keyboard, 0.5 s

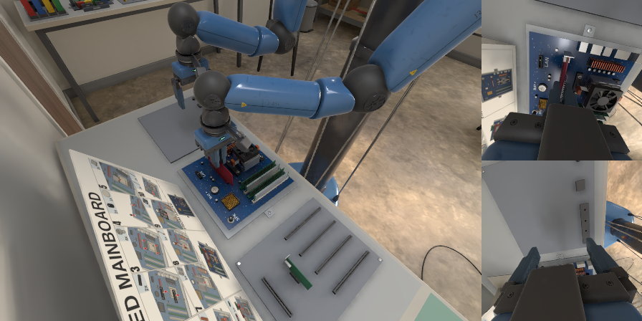R -134 429 595, 0 100 0, 79 0 62, 94. L -49 476 376, 0 100 0, 78 0 62, 11. Base. Camera 556, 2 78 62, 100 -3 0

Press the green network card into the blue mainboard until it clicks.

L> d2 r20 s3
